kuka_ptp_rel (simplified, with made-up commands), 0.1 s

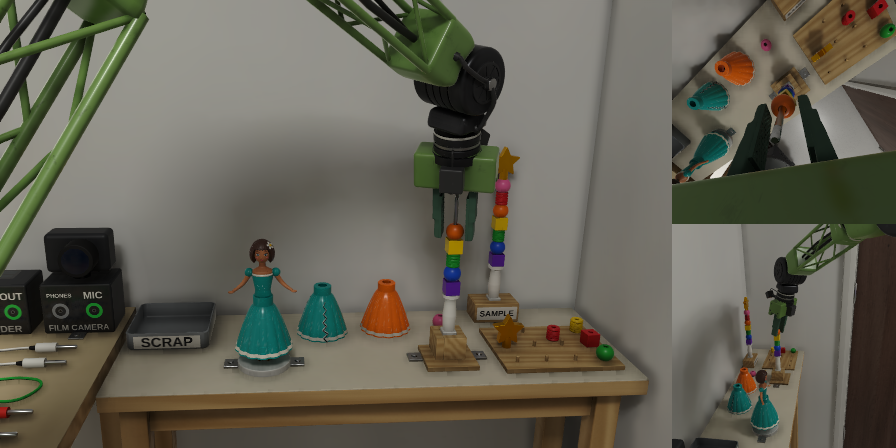R joints 1 30 87 9 50 -32, 932 16 192, 22 11 -97, 44 -90 0, 34. Torso joints 411. Base. Camera 173 -495 465, 68 68 -27, 71 -70 1

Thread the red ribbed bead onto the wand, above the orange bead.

PTP_REL {A1 0.34, A2 -0.50, A3 1.03, A4 0.18, A5 -0.49, A6 -0.51}
GRIP(40.3)
